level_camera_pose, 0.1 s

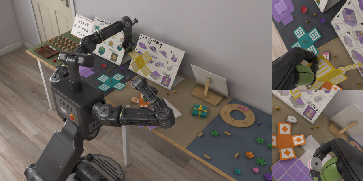R 70 1195 1381, 0 100 1, 69 -1 73, 28, tips 15 26 124, 24 69 125, 6 68 125, -10 43 56, -22 42 51. L -20 1047 1717, 54 76 -36, 63 -65 -43, 0, tips 23 -70 106, 25 -76 126, 7 -75 127, -10 -40 66, -22 -39 60. Base. Camera 1340, 0 63 78, 100 1 0
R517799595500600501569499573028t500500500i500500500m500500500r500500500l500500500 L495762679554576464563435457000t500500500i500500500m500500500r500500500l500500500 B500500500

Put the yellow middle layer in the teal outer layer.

R517799595500600501569499573012t501509498i499495499m500496499 Lt503487487i499512498m499507499 B507527500
